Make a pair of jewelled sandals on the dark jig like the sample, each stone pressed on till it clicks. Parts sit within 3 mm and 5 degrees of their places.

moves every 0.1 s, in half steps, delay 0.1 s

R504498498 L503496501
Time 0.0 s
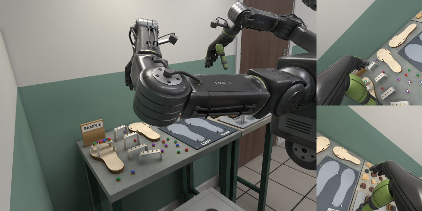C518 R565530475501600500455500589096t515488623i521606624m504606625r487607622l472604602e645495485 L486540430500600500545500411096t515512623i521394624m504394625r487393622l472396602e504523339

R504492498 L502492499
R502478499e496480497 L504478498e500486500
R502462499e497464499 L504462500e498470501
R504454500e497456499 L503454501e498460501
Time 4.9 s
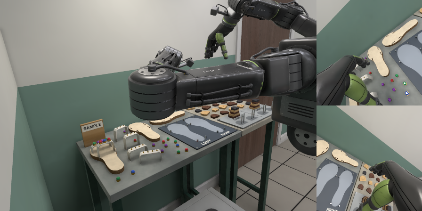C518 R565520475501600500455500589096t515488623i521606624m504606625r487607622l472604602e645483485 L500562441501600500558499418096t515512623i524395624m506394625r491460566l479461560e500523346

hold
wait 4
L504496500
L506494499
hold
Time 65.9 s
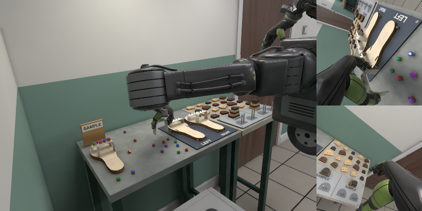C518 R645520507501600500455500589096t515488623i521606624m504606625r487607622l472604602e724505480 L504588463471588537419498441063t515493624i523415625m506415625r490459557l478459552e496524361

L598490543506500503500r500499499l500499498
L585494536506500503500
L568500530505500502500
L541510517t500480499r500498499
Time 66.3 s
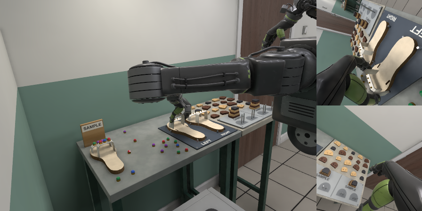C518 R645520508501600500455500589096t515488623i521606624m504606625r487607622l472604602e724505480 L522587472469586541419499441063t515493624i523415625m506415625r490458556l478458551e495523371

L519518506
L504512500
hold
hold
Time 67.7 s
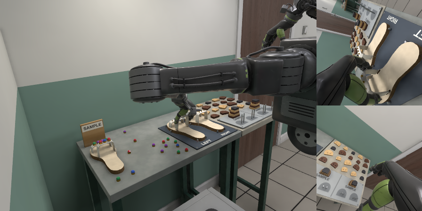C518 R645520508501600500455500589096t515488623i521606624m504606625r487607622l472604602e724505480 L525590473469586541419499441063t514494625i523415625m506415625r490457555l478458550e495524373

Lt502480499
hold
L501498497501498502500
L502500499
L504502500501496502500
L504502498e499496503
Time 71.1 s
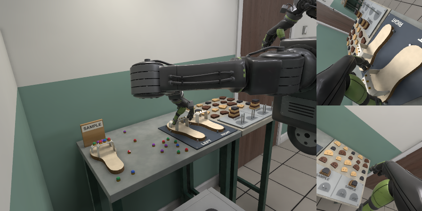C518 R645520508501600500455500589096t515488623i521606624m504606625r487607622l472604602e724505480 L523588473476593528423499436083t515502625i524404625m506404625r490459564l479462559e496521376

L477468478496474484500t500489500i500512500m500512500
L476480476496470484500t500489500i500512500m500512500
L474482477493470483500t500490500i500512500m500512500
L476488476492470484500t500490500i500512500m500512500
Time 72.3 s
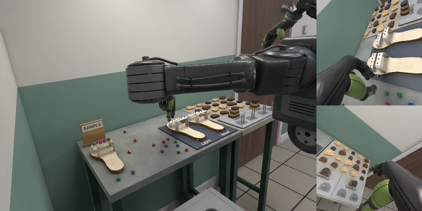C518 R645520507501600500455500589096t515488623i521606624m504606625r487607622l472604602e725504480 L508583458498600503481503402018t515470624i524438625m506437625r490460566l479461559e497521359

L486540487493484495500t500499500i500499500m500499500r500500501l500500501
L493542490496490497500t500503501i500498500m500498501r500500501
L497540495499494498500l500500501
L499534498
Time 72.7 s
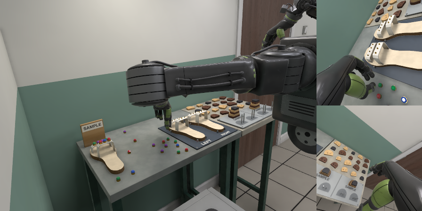C518 R645520507501600500455500589096t515488623i521606624m504606625r487607622l472604602e725504480 L506592455502600499492499400014t515467624i523438625m506438625r490460566l479461560e497523360

L501524497
L502516499
L502512499
L502506499
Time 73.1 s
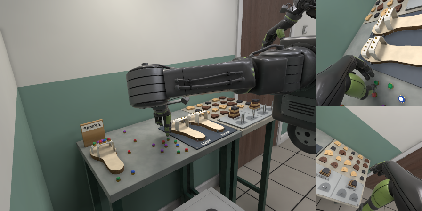C518 R645520507501600500455500589096t515488623i521606624m504606625r487607622l472604602e725504480 L505598455502600499492499400016t515469625i523438625m506438625r490460566l478461559e496524361

hold
hold
L500510500e498496508
L498520501497502499500
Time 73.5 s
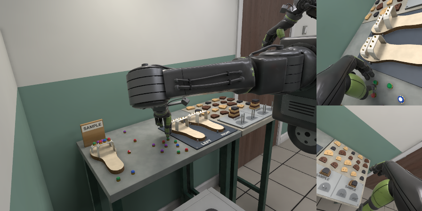C518 R645520507501600500455500589096t515488623i521606624m504606625r487607622l472604602e725504480 L505599455502600499492499400016t515469625i523438625m506438625r490460566l478461559e496524362

L498524501
L501522497t500494500i500504500m500505500
L501514497
L502504499t500494500i500504500m500505500
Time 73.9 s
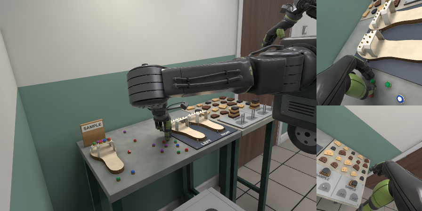C518 R645520508501600500455500589096t515488623i521606624m504606625r487607622l472604602e724504480 L505604456502600498492498400011t515466625i524440625m506440625r490460566l478461559e496525364

L501504497t500495500i500505500m500505500
Lt500500499i500499500m500503500
Lt500494498i500501499m500502499r500500499
Lt501493498i499501499r500500497l501500498
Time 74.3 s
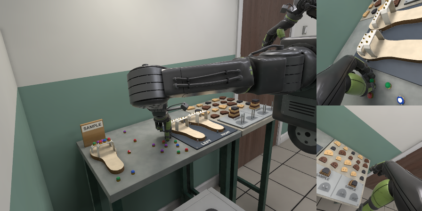C518 R645520507501600500455500589096t515488623i521606624m504606625r487607622l472604602e724504480 L505604456502600498491499400007t515465625i524442626m506443626r490460566l478461559e496525364

Li499503499
Lm500502499r500500497l501500497
Lt500495498r500500497
Ll500500498
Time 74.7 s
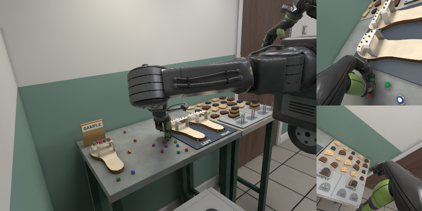C518 R645520507501600500455500589096t515488623i521606624m504606625r487607622l472604602e724504480 L505604456502600498492498400006t515463625i523441625m507442625r491460562l479461556e496525364

L500502496
L500494496r499499498l500499498
L500484496
L502464504500496500500
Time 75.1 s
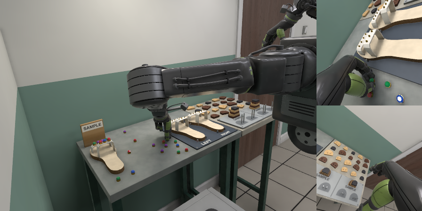C518 R645520507501600500455500589096t515488623i521606624m504606625r487607622l472604602e724504480 L505603456502600498492498400006t515463624i523441625m507442625r490459560l479460554e496524364

L507450512500488500500
L511446530500474500500
L516448548501462502500
Re499500498 L519452558499454503500e497480558
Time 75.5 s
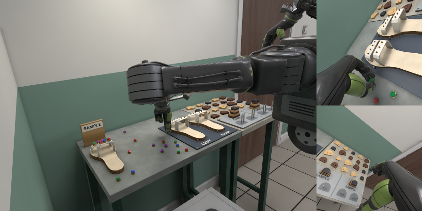C518 R645520507501600500455500589096t515488623i521606624m504606625r487607622l472604602e724504480 L507592462502600498510498400006t515463624i523441625m507442625r490459560l479459554e496522367

L520454564500448500500
L518458563500448500500
L517466559501452502500
L515490546501460502500
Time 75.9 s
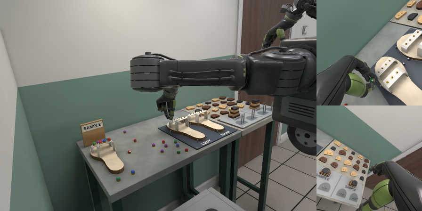C518 R645520508501600500455500589096t515488623i521606624m504606625r487607622l472604602e724504480 L511584476502600499546498411006t515463624i523441625m507442625r490459560l479459554e496518383

L511512530502472499500
L505522513502486499500
L501518502500494500500
L501510497
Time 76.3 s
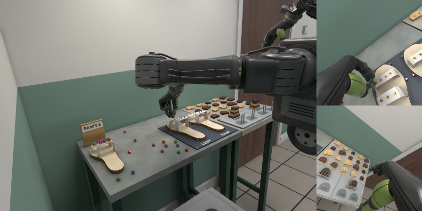C518 R645520508501600500455500589096t515488623i521606624m504606625r487607622l472604602e724504480 L512587481503600500558498418006t515463624i523441625m507442625r490459560l479459554e498520391

hold
hold
hold
L503506496502500499500
L504512495
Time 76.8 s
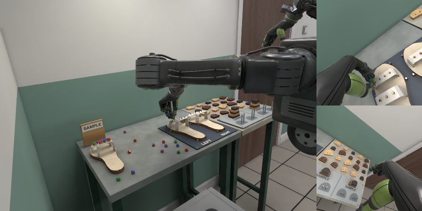C518 R645520508501600500455500589096t515488623i521606624m504606625r487607622l472604602e725504479 L512588481503600500558498418006t515463624i523441625m507442625r490459560l479459554e498521391

L503514496502502499500
L501512497
hold
hold
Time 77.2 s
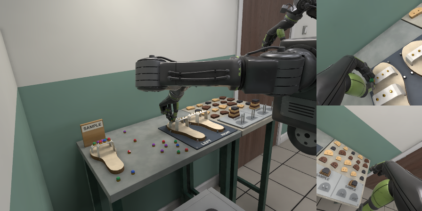C518 R645520507501600500455500589096t515488623i521606624m504606625r487607622l472604602e725504479 L513591480503600501557499418006t515463624i523442625m507442625r490459560l479459554e497522390

Lt501496499
L502498499t500499500i500501500m500501500
Lt500501500i500499500m500499500
L501496497t500503500i500497500m500497500
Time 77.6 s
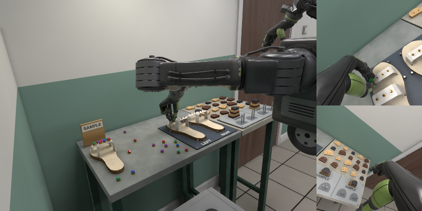C518 R645520508501600500455500589096t515488623i521606624m504606625r487607622l472604602e724504480 L513591480503600501557499418007t515464624i524441625m507442625r490459560l479459554e497522391

L501494497t500503500i500496500m500496500e501492502
L500488500
L497480504502500499500t500503500i500499500r500500502l500500502
L493478508504500498500r500501504l500502503
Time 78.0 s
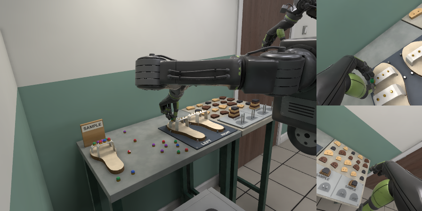C518 R645520508501600500455500589096t515488623i521606624m504606625r487607622l472604602e724505480 L513589481503600501557499418014t515467624i524438625m507438625r490459560l479459554e497520390

L487484514504498495500r500501504
L484494517506498494500r500500504l501501503
L490502512504500495500r500500502
L497504504r500500502
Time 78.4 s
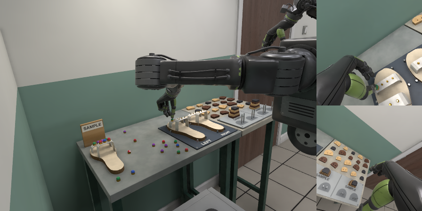C518 R645520508501600500455500589096t515488623i521606624m504606625r487607622l472604602e724505480 L510588484507600504558500418015t515468624i524438625m507438625r490460565l479461558e497521390

L502510499r500500501l500500501
L503516496
L502520495
L500522496
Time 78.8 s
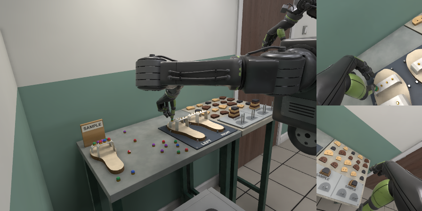C518 R645520507500600500455500589096t515488623i521606624m504606625r487607622l472604602e724504480 L510588484507600505557500418014t514467624i524438625m507438625r490460566l479461559e497521391

Lt501502501
L499522498
Lt502503501
L498518496
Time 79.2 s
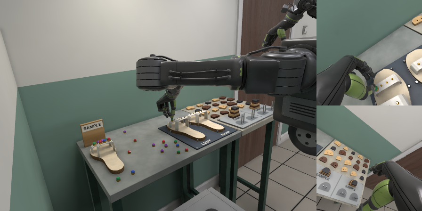C518 R646520507500600500455500589096t515488623i521606624m504606625r487607622l472604602e724505480 L510588485507600505557500418015t514468624i524438625m507438625r490460566l479461559e498521391

L500502496
L500484496
L499480498t502503501
Lt500500501
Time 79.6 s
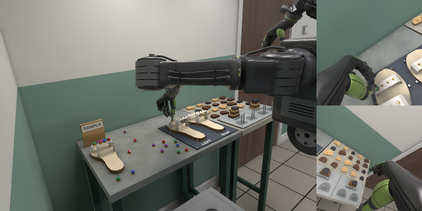C518 R645520508501600500455501589096t515488623i521606624m504606625r487607622l472604602e724505480 L510586485507600504558499418017t516470625i524438625m507438625r490460566l479461559e497521390

L503494496t499499500
hold
L501496497
L499490498e501490502
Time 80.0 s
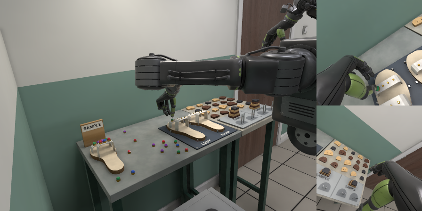C518 R645520507501600500455500589096t515488623i521606624m504606625r487607622l472604602e725504479 L510586484507600505557500418016t515469625i524438625m507438625r490460566l479461559e497520390

L499482494500502500500
L498482474501506502500
L493492449499510503500
L489506429499514503500
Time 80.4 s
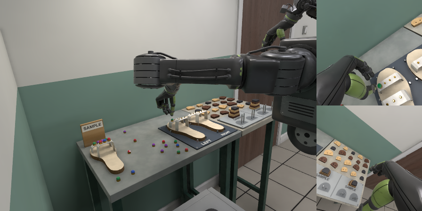C518 R645520508501600500455500589096t515488623i521606624m504606625r487607622l472604602e725504479 L509583479506600504554500416016t515469625i524438625m507438625r490460566l479461559e496519384

L485522413498518501500
L483530405498520501500
L485528404499520503500
L486528405497520504500
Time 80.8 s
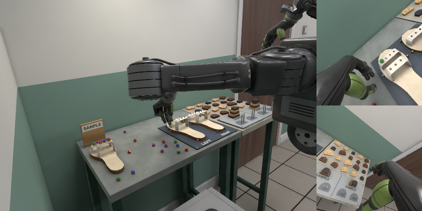C518 R645520507501600500455500589096t515488623i521606624m504606625r487607622l472604602e725504479 L506589459504600503541501409016t515469625i524438625m507438625r490460566l479461559e496522363

L486528410496518502500
L490528426498514501500
L493528445498512501500
L497526468
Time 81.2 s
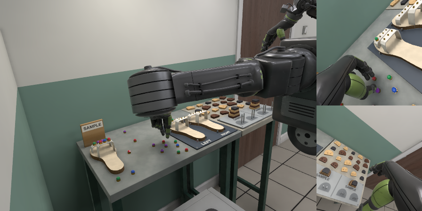C518 R645520507501600500455500589096t515488623i521606624m504606625r487607622l472604602e724504480 L503596442503600500530500405016t515469625i523438625m507438625r490460566l479461559e500524346

L498520488500502500500
L501510497
hold
hold
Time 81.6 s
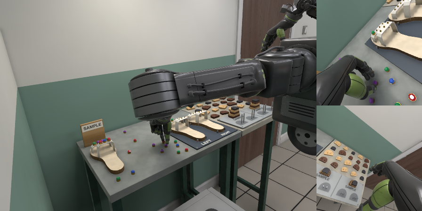C518 R645520507501600500455500589096t515488623i521606624m504606625r487607622l472604602e724504480 L503599440503600500529500404016t515469625i523438625m507438625r490460566l479461559e500525345

hold
L500508500
L497520499497500499500
L497526499
L500522500t500494500i500505500m500505500
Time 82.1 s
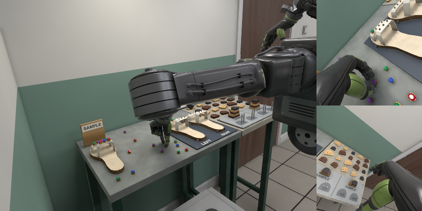C518 R645520507501600500455500589096t515488623i521606624m504606625r487607622l472604602e724504480 L502602440503600499529498404016t515469625i523438625m507438625r490460566l479461559e500525347

L502514499
Lt500494500i500505500m500505500
L501502497t500494500i500505500m500505500
Lt500497499i500501500m500501500
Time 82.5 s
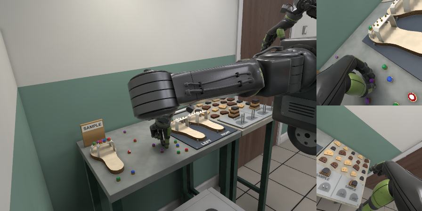C518 R645520507501600500455500589096t515488623i521606624m504606625r487607622l472604602e724504480 L502604441503600499529499404007t515465625i524442626m507442625r490460566l479461559e500525348

Lt501493498i499502499m499502499r500500499l500500499
Lr500500497l501500498
Lt501492498i499504499m500504499l501500497
Li500505499r500500497
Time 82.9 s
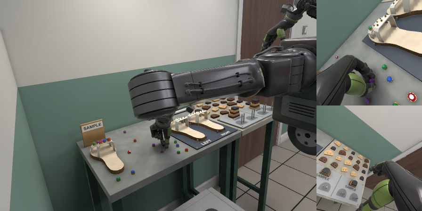C518 R645520507501600500455500589096t515488623i521606624m504606625r487607622l472604602e724504480 L502604441503600499529499404006t515464625i523442626m506443625r490460564l479461558e500525348

L499492498
L501480502r500499498l500499498
L508462523
L516452543
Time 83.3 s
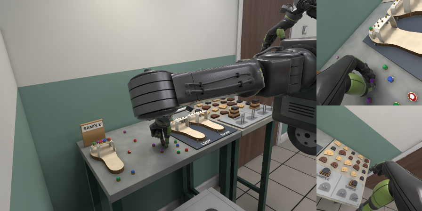C518 R645520507501600500455500589096t515488623i521606624m504606625r487607622l472604602e724504480 L502601441503600499529498404005t515464625i524443626m507443626r490460561l479460555e499525348

L523446569t500492498r500499498l500499499e481484562
Re499504503 L527446585e481476585
L529444593
L529446593
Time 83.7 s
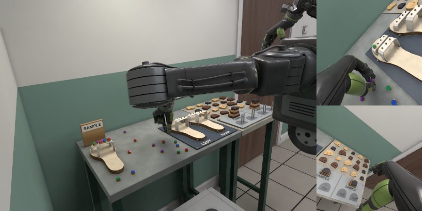C518 R645520507501600500455500589096t515488623i521606624m504606625r487607622l472604602e724505480 L507590457503600499529498404005t515464625i524443626m507443626r490459560l478459554e496521365

L530448595
L529460589
L525494573
L518526551
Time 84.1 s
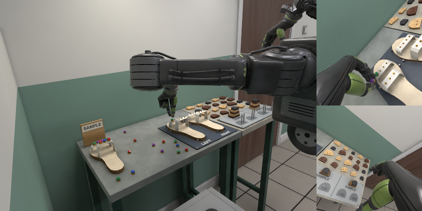C518 R645520508501600500455500589096t515488623i521606624m504606625r487607622l472604602e724505480 L514581478504600499529498404005t515464625i524443626m507443626r490459559l478459554e497518385

L509536525e506508537
L503526505
L499512498
hold
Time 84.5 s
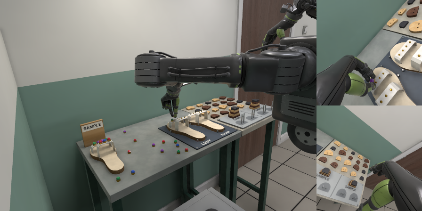C518 R645520508501600500455500589096t515488623i521606624m504606625r487607622l472604602e725504480 L515588483504600499529498404005t515464625i524443626m507443626r490459559l478459554e497519390

L501498497t502492497
hold
hold
L502506499
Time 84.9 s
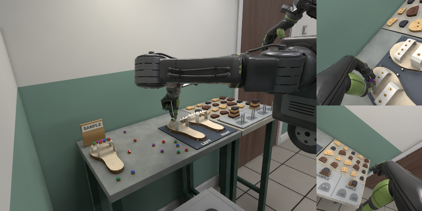C518 R645520507501600500455500589096t515488623i521606624m504606625r487607622l472604602e725504480 L515588483504600499529498404005t516464625i524443626m507443626r490459559l478459554e497519390

L502512499501500502500
L502512499
L502510499
L501506497
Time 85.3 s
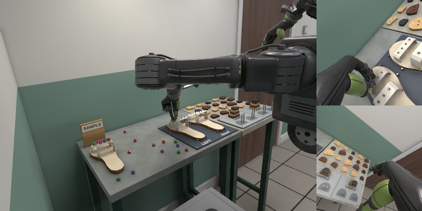C518 R645520507501600500455500589096t515488623i521606624m504606625r487607622l472604602e725504480 L516590483503600500529499404005t516464625i524443626m507443626r490459559l478459554e497521390

hold
hold
hold
Lt500496499i499502499m500502499
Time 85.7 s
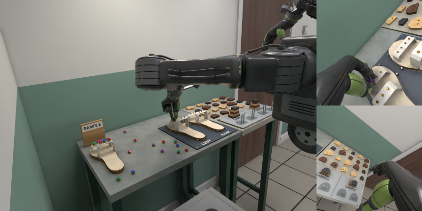C518 R645520507501600500455500589096t515488623i521606624m504606625r487607622l472604602e725504480 L516591483503600500529499404005t516464625i524443626m507443626r490459559l478459554e497521390

L501498497t500501500i500500501m500501500
Lt500502500i500498500m500498500
L501496497t500504500i500496500m500495500
L500494500t500505500i500493499m500493500r500500502l500500501
